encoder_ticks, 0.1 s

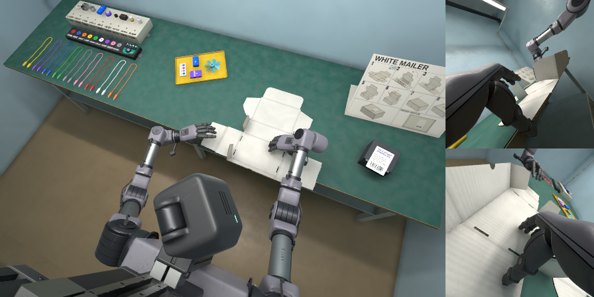R joints 47 -6 53 34 -94 -79, 623 -108 16, 1 2 -100, 4 100 2, 96, tips 15 -12 123, 26 105 124, 5 107 125, -16 106 122, -40 102 103. L joints 17 29 73 114 -70 -87, 556 256 34, 36 -68 -64, -30 57 -77, 96, tips 15 12 123, 26 -105 124, 5 -107 125, -16 -107 122, -40 -102 103. Torso joints 470. Base. Camera 170 -109 1109, 31 23 -92, 39 -92 -10
2581,1982,2654,2433,979,1147,96,15,-12,123,26,105,124,5,107,125,-16,106,122,-40,102,103,2247,2380,2877,3342,1246,1063,96,15,12,123,26,-105,124,5,-107,125,-16,-107,122,-40,-102,103,470,0,0,2048

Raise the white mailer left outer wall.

2574,1969,2639,2383,986,1154,88,15,-12,123,26,105,124,5,94,128,-16,106,122,-40,102,103,2236,2387,2910,3342,1259,1086,96,15,12,123,26,-107,124,5,-107,125,-16,-107,122,-40,-102,103,469,0,0,2048
